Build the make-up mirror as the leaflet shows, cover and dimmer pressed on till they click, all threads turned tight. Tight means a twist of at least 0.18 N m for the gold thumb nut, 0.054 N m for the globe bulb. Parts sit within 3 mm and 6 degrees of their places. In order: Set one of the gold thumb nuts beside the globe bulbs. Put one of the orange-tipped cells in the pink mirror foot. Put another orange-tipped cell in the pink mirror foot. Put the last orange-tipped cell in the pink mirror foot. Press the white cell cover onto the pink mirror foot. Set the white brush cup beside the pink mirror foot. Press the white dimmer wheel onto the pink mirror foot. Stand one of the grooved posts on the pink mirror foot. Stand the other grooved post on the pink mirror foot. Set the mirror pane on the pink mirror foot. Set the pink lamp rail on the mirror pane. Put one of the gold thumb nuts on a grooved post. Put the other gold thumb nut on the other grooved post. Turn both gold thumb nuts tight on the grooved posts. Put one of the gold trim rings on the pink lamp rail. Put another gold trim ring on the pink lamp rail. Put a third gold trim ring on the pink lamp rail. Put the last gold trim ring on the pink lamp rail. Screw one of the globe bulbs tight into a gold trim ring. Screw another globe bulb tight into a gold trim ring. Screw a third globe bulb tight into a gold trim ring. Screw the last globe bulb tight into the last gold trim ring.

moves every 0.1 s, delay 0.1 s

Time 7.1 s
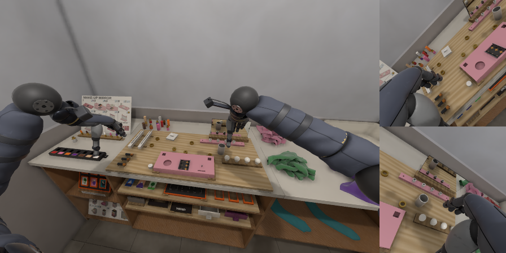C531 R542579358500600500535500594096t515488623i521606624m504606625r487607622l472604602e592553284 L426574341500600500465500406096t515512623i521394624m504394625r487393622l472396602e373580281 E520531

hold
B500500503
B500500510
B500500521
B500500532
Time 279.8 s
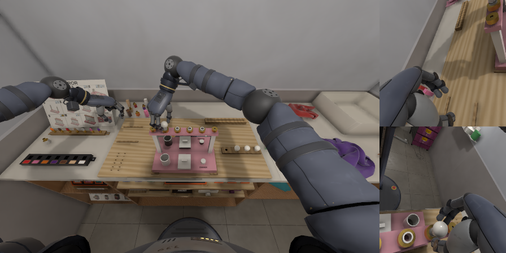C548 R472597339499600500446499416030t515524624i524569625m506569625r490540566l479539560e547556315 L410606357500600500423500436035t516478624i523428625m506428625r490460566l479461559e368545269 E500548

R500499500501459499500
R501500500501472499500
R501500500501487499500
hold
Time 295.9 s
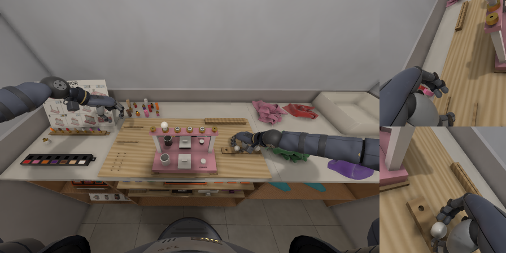C548 R565651344500600500450500587030t515525624i524570625m506569625r490540565l479539559e626561274 L410606357500600501423500436035t516478624i523428625m506428625r490460566l479461559e368546269 E500548

Rt500504500i500496500m500497500
Ri500499500m500498500r500500499
Rt501508498i499497499m500496499r500500497l501500498
Rt501512496i499495498m500495497
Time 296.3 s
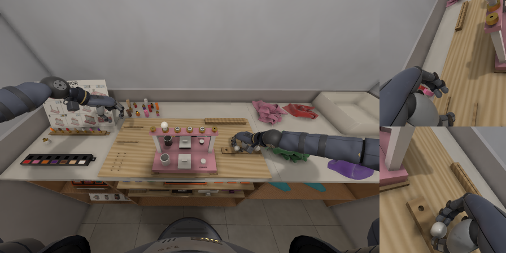C548 R565651344500600500450500587024t515527624i524566625m506566625r490540565l479539559e626561274 L410606357500600501423500436035t516478624i523428625m506428625r490460566l479461559e368546269 E500548

R500495500t501511497r500500497l501501497
R500486499500499500500t501512497i500493499m500493498r500500497l501500497
R496473499500493500500r500500497l501500497
R491462499500483500500r500500497
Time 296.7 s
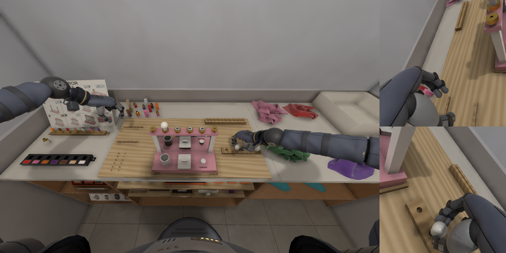C548 R565647344500600500449500586023t515528624i524566625m507566625r490540562l479539556e627560273 L410606357500600501423500436035t516478624i523428625m506428625r490460566l479461559e368546269 E500548

R487456499500476500500i499494498r500501497l500500498
R484457499500473499500
R483459499499471499500r500501497l500500498
R482457499499468500500
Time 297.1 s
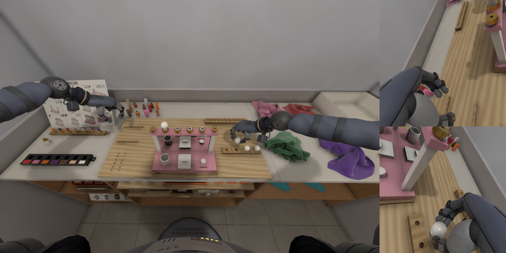C548 R559627344501600501419501559023t515528624i524565625m507565625r490541558l479539553e626549274 L410606357500600501423500436035t516478624i523428625m506428625r490460566l479461559e368546269 E500548

R478450498499462501500
R475444498500457501500r500501499l500501499
R471443498500455500500
R468448498500454500500
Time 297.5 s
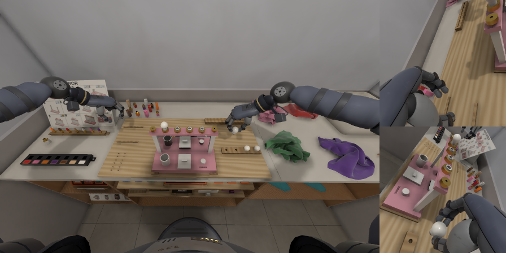C548 R550607343500600501401500512023t515528624i524565625m507565625r490542557l479540552e623548280 L410606357500600501423500436035t516478624i523428625m506428625r490460566l479461559e368546269 E500548

R464455498499454500500r499501499l500501499e460485541
R459464497499455499500e451485543
R451475497500456499500e442488543
R444485496500456500500e434494541
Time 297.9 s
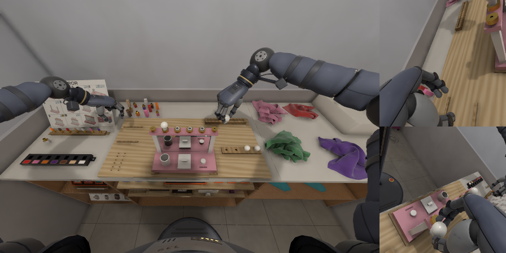C548 R534589342500600501415500447023t515528624i524565625m507565625r490543556l478541551e607542296 L410606357500600501423500436035t516478624i523428625m506428625r490460566l479461559e368546269 E500548

R439494495499455500500e424497537
R437499495500455499500e415498531
R435501495500456499500e409498521
R437501495500457500500e409499509
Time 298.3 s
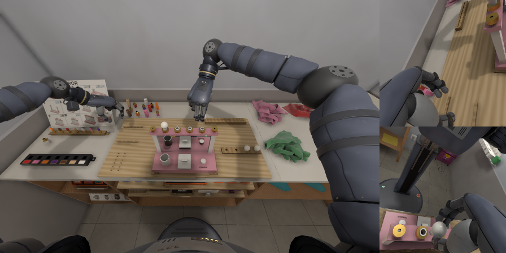C548 R508586340500600500465500406023t515528624i524565625m507565625r489543556l478541551e575540312 L410606357500600501423500436035t516478624i523428625m506428625r490460566l479461559e368546269 E500548

R444506495500462500500e416503499
R456510496501470500500e431506494
R476514498501483500500
R493515500
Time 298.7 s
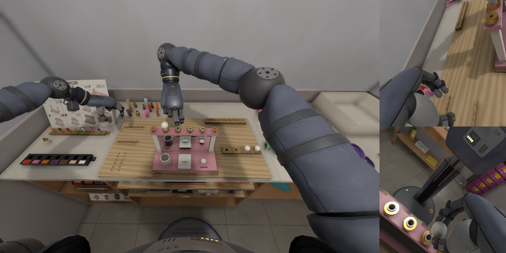C548 R487589338500600500515500401023t515528624i524565625m507565625r489543556l478541551e541541314 L410606357500600501423501436035t516478624i523428625m506428625r490460566l479461559e368546269 E500548

R502510501
R502503500
hold
hold
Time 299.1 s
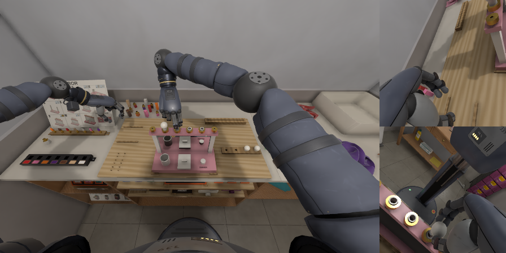C548 R486593339500600500517500401023t515528624i524565625m507565625r489543556l478541551e536543313 L410606357500600501423500436035t516478624i523428625m506428625r490460566l479461559e367546269 E500548

hold
hold
hold
R502499500
